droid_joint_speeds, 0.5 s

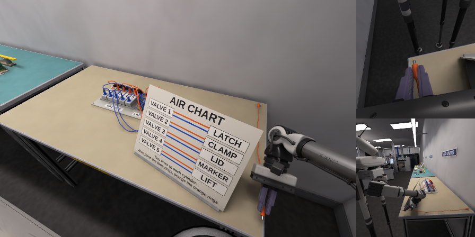R joints 70 106 -112 114 -55 104 -145, 500 -142 60, -75 -1 -67, -1 100 0, 10. Torso joints 655. Base. Camera 246 32 591, 67 29 -69, 39 -92 0

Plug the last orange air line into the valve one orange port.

[0.28, 0.23, 0.63, -0.10, 0.10, -0.09, 0.18, 1.00, 0.001, 0.000, 0.000, 0.000]
